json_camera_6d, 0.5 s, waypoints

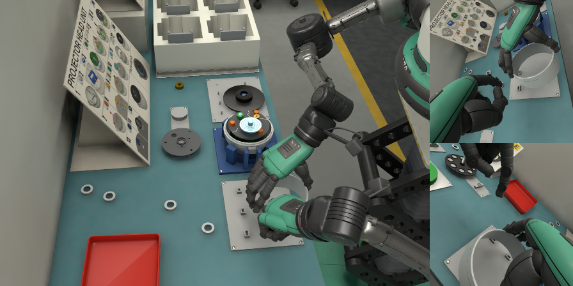R 139 112 996, 1 77 64, -90 29 -33, 96, tips 15 -17 120, 21 109 123, 5 110 124, -12 107 122, -28 100 104. L 127 171 850, -1 71 70, 58 58 -58, 0, tips 33 -78 94, 29 -110 121, 5 -40 64, -10 -37 59, -22 -37 54. Base. Camera 1672, 0 -71 -71
{"right": {"position": [0.139, 0.112, 0.996], "rotation": [0.436, 0.573, -0.694, -0.900, 0.287, -0.327], "gripper": 0.096, "thumb": [0.015, -0.017, 0.120], "index": [0.021, 0.109, 0.123], "middle": [0.005, 0.110, 0.124], "ring": [-0.012, 0.107, 0.122], "little": [-0.028, 0.100, 0.104]}, "left": {"position": [0.127, 0.171, 0.850], "rotation": [0.815, -0.402, 0.417, 0.580, 0.577, -0.576], "gripper": 0.000, "thumb": [0.033, -0.078, 0.094], "index": [0.029, -0.110, 0.121], "middle": [0.005, -0.040, 0.064], "ring": [-0.010, -0.037, 0.059], "little": [-0.022, -0.037, 0.054]}, "base": [0.000, 0.000, 0.000]}

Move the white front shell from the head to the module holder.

{"right": {"position": [0.141, 0.140, 1.011], "rotation": [0.435, 0.569, -0.698, -0.900, 0.284, -0.329], "gripper": 0.096, "thumb": [0.013, 0.006, 0.124], "index": [0.018, 0.092, 0.127], "middle": [0.005, 0.101, 0.125], "ring": [-0.010, 0.100, 0.124], "little": [-0.028, 0.100, 0.104]}, "left": {"position": [0.127, 0.171, 0.851], "rotation": [0.815, -0.402, 0.416, 0.579, 0.577, -0.576], "gripper": 0.000, "thumb": [0.032, -0.078, 0.094], "index": [0.029, -0.110, 0.121], "middle": [0.006, -0.040, 0.065], "ring": [-0.010, -0.038, 0.058], "little": [-0.022, -0.037, 0.054]}, "base": [0.000, 0.000, 0.000]}
